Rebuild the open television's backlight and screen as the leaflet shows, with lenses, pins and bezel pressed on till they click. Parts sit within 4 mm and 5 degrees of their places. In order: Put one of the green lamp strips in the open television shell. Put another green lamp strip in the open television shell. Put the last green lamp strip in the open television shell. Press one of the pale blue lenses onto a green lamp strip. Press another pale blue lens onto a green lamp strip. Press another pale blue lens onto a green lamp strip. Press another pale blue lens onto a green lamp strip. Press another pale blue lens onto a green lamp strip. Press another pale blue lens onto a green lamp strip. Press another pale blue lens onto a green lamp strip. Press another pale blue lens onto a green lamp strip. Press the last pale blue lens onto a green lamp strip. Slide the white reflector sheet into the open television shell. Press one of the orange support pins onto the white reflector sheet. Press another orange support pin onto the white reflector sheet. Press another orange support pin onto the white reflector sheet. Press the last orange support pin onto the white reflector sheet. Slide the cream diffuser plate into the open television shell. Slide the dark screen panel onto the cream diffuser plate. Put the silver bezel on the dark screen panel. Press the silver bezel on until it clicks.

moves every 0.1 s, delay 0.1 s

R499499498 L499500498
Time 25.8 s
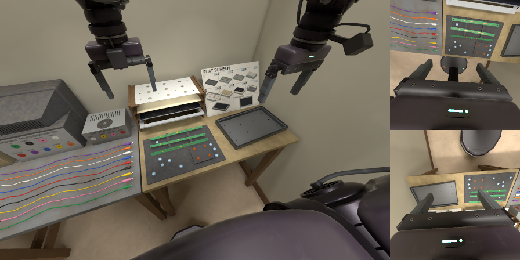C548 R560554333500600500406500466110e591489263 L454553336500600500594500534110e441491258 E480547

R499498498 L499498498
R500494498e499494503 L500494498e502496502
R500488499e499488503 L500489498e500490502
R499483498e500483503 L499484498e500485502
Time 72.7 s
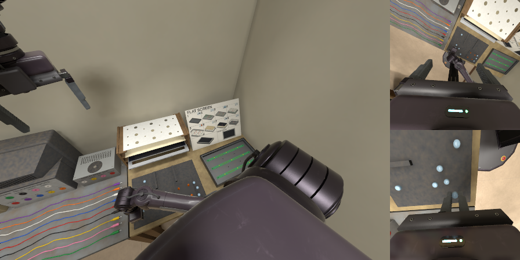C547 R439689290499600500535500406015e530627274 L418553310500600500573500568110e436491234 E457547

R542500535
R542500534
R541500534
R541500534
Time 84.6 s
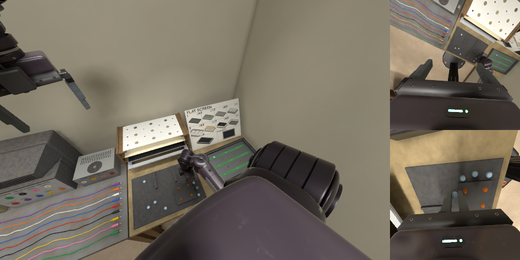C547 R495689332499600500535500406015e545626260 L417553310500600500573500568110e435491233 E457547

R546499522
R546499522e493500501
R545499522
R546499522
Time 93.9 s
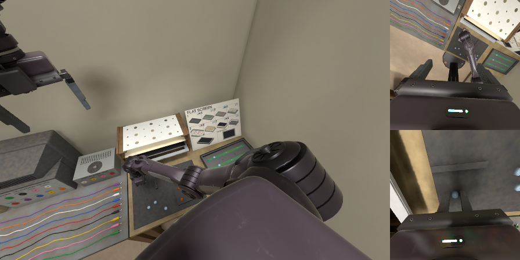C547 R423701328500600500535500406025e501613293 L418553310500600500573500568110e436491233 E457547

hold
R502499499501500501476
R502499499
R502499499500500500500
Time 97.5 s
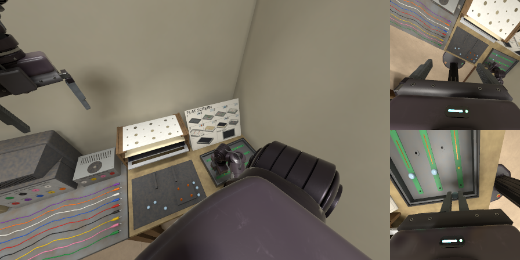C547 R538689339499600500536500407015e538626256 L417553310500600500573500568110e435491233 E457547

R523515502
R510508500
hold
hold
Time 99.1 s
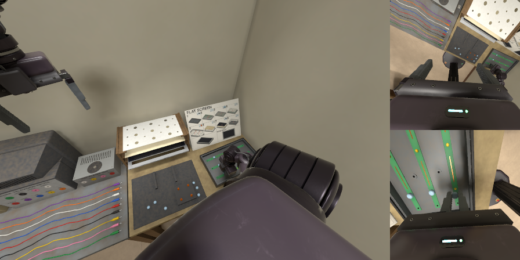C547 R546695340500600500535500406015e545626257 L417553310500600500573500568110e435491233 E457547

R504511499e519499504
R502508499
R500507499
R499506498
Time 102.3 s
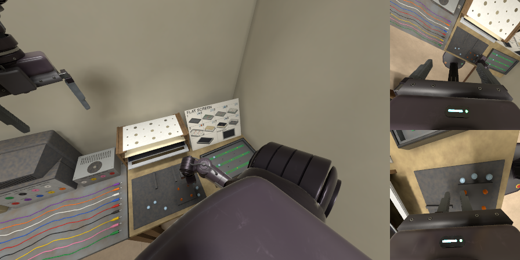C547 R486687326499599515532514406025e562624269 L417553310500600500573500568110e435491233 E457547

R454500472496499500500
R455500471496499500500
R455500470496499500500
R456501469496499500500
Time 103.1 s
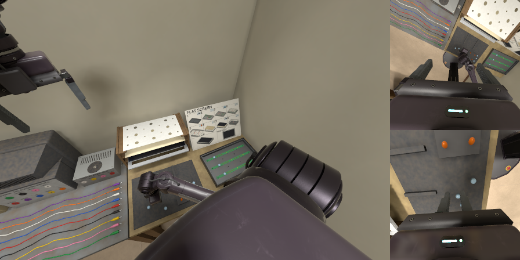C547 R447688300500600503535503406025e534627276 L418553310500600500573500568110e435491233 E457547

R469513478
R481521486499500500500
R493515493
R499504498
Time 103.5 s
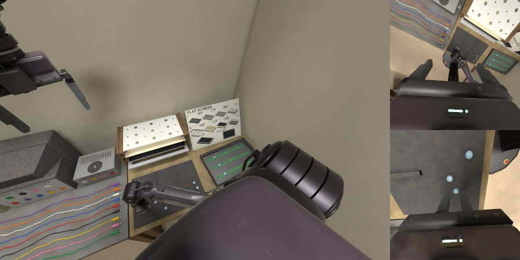C547 R438695293501600500535500406025e525626277 L418553310500600500573500568110e436491233 E457547

hold
hold
hold
hold
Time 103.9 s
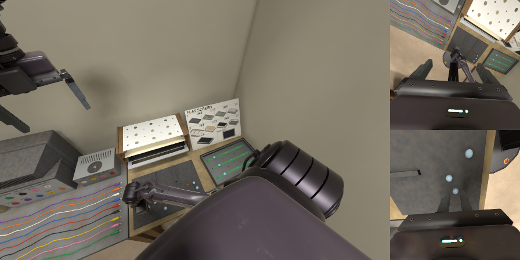C547 R437695294500600500535500406025e525626277 L418553310500600500573500568110e435491233 E457547

R501500500
hold
hold
hold
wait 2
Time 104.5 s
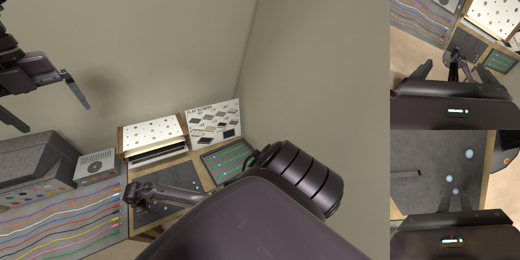C547 R438695294500600500535500406025e525626277 L418553310500600500573500568110e435491233 E457547

hold
R501506499
R501512498
R501513498
R501510499
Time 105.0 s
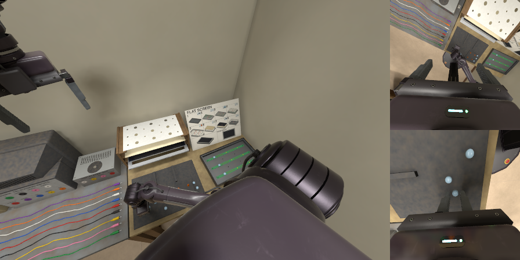C547 R438699293500600500535500406025e525626278 L418553310500600500573500568110e435491233 E457547

R501506500
hold
R500499499
R500499499500500500475
hold
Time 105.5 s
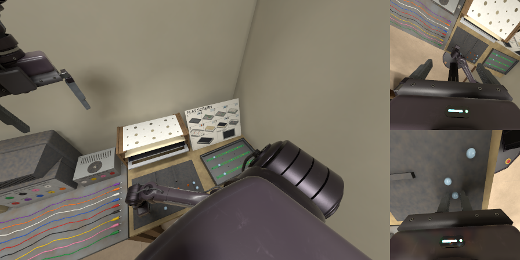C547 R438701293500600500535500406025e524626278 L418553310500600500573500568110e435491233 E457547

hold
hold
hold
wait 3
R502481500
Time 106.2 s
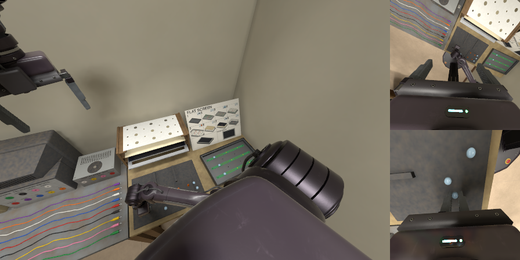C547 R438701293500600500535500406015e524626278 L418553310500600500573500568110e435491233 E457547

R505465503
R519469512
R534482523500500500500
R542493529
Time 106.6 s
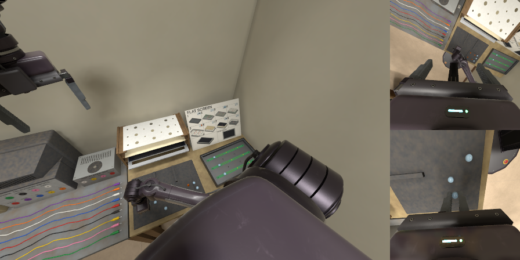C547 R443689297500600500535500406015e532627275 L418553310500600500573500568110e436491233 E457547

R544498531
R544500531
R543500531
R542500531
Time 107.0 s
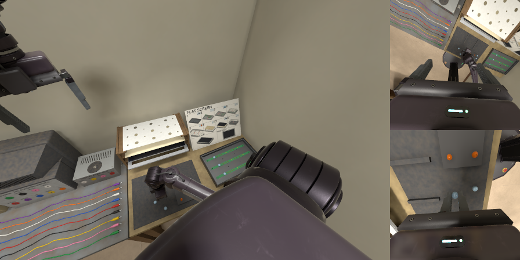C547 R462689311500600500535500406015e542627269 L417553310500600500573500568110e435491233 E457547

R542499530
R542499530
R543500530
R543500530
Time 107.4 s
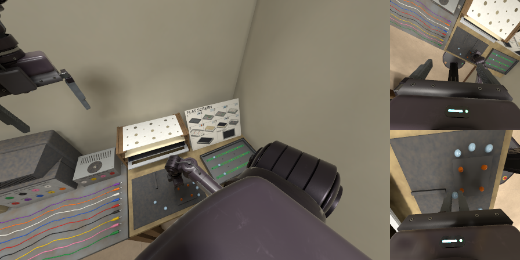C547 R481688325500600500535500406015e545627264 L417553310500600500573500568110e435491233 E457547

R542499530
R542499531
R542499531
R543499531
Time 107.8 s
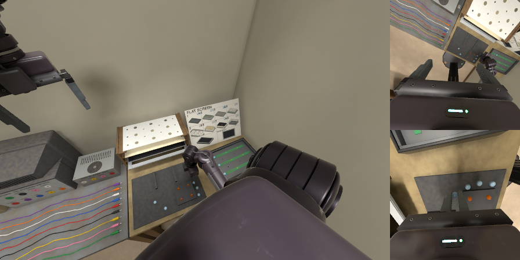C547 R499689339500600500535500406015e542627263 L417553310500600500573500568110e435491233 E457547

R543499530
R542499530
R542498531
R543498530
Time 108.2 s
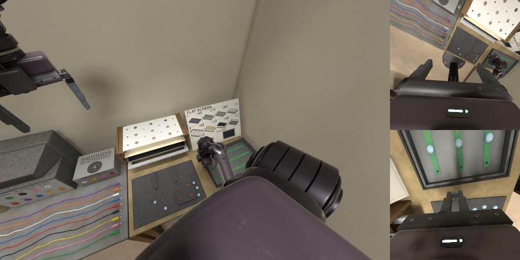C547 R518689353500600500535500406015e539627271 L417553310500600500573500568110e435491233 E457547

R543499530
R542499530
R542498531
R543498530
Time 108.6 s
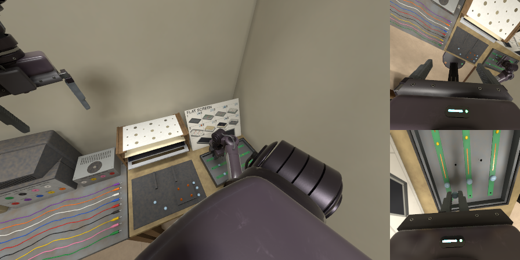C547 R537689367500600500535500406015e541626283 L417553310500600500573500568110e435491233 E457547

R541500529
R532509522
R522515514
R511511506e510495509
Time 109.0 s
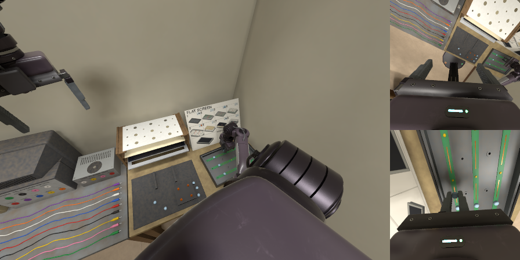C547 R553692378500600500535500406015e550623294 L417553310500600500573500568110e434491233 E457547

hold
R499499498
hold
hold
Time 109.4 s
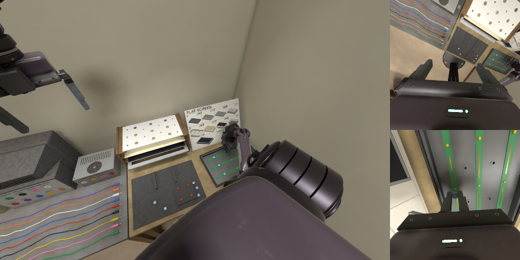C547 R555694380500600500535500406015e550623294 L417553310500600500573500568110e434491233 E457547

hold
R500499498
R499498498
hold
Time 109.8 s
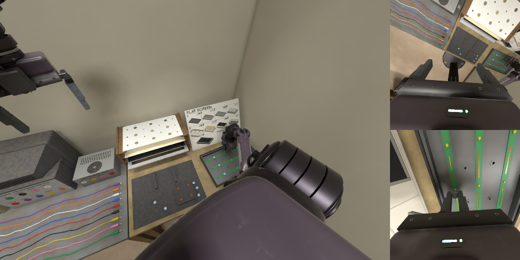C547 R555694379500600500535500406015e550623294 L417553310500600500573500568110e434491233 E457547

hold
hold
hold
hold
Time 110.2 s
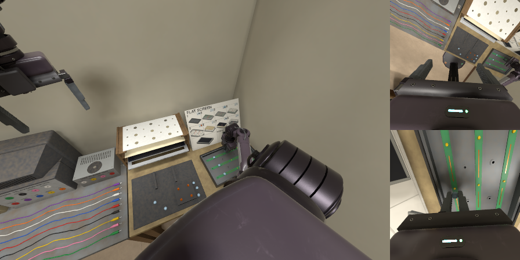C547 R554694379500600500535500406015e550623294 L417553310500600500573500568110e434491233 E457547

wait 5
R500499498
hold
hold
hold
R503505499
R505510500
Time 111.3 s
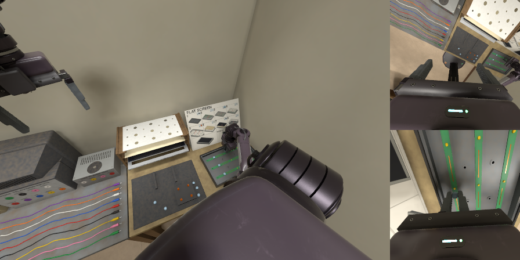C547 R555695380500600500535500406015e551622294 L417553310500600500573500568110e434491233 E457547

R505510500
R502508500500500500500
R500507499
R500506498
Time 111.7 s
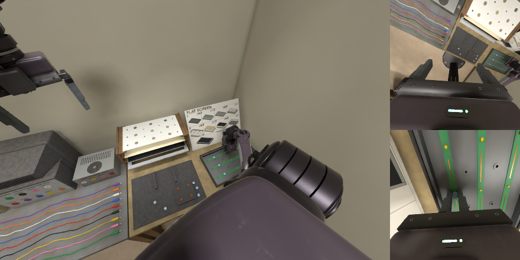C547 R556700380500600500535500407015e553621296 L417553310500600500573500568110e434491233 E457547

R500506498
R500508497
R500509497
hold
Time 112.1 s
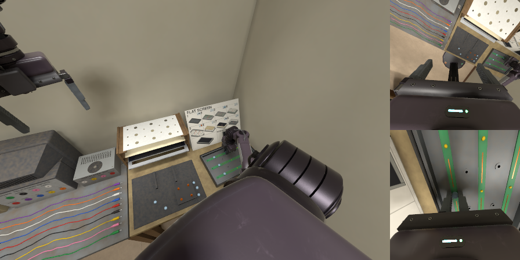C547 R557700381500600501535501406015e554621298 L417553310500600500573500568110e435491234 E457547

hold
R500504498
R500499498499500500510
R500498498500500500509
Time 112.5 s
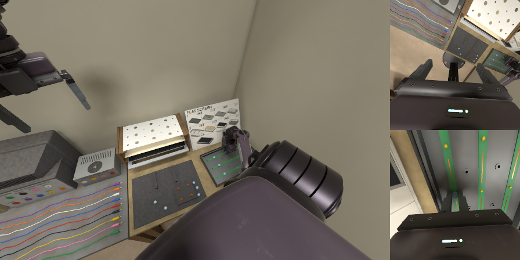C547 R556700380500600499535500407015e553621297 L417553310500600500573500568110e435491234 E457547

hold
hold
R499495497
R497480497
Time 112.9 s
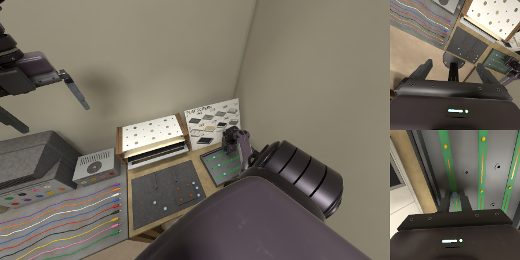C547 R556699380500600500535500406024e553622295 L417553310500600500573500568110e434491233 E457547

R493466494
R478471484
R464485473
R457494467
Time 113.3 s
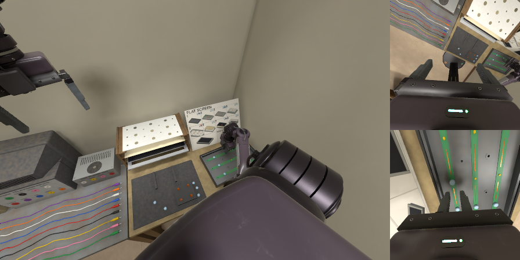C547 R547689373500600500535500406024e544625288 L417553310500600500573500568110e434491232 E457547

R456498466
R456500466
R456500467
R456500467
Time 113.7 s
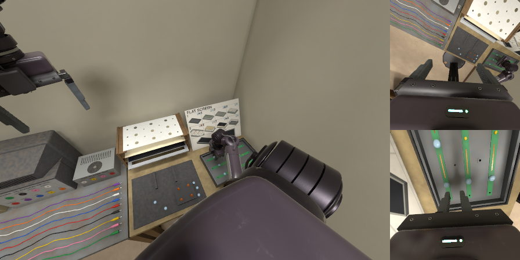C547 R528688360500600500535500406024e539627274 L417553310500600500573500568110e435491233 E457547

R456499467
R456499467
R456499467
R456500467
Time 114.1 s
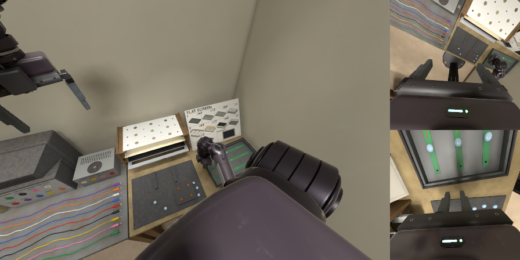C547 R508688345500600500535500406024e541627265 L417553310500600500573500568110e435491233 E457547

R457500467
R457499467
R456499467
R456500467
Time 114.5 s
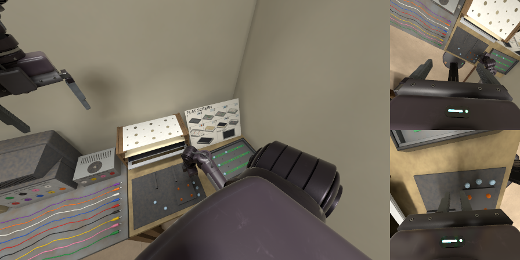C547 R489688331500600500535500406024e545627264 L417553310500600500573500568110e435491233 E457547

R456500467
R456499468
R457499467
R457499467
